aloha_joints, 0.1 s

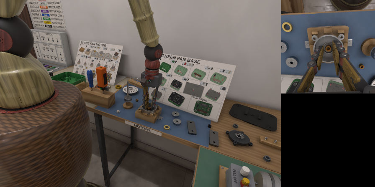R joints 43 17 44 97 0 23 -37, 382 -329 61, 0 0 -100, 11 99 0, 24. Torso joints 287. Base. Camera -242 -489 484, 83 28 -48, 33 -94 3
[0.756, 0.296, 0.763, 1.685, 0.008, 0.397, -0.652, 0.18, 0.287, 0.000, 0.000, 0.000]

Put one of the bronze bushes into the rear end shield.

[0.747, 0.252, 0.742, 1.707, 0.007, 0.441, -0.642, 0.33, 0.287, 0.000, 0.000, 0.000]
